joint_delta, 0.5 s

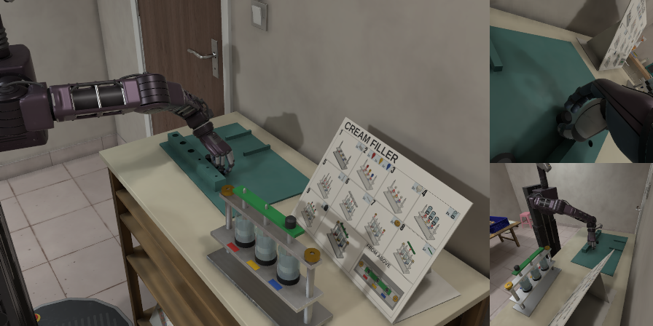R joints 90 1 -128 65 74 -75 128, 585 -40 30, -1 0 -100, 59 -81 0, 26, tips 13 20 104, 20 59 105, 5 59 105, -8 34 55, -18 33 50. Torso joints 704. Base. Camera 204 -1329 862, 28 81 -52, 94 -34 -1

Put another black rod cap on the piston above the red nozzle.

R494498499494497503500476t499504500i499492500m500491500r500500499l500500500 B500500500
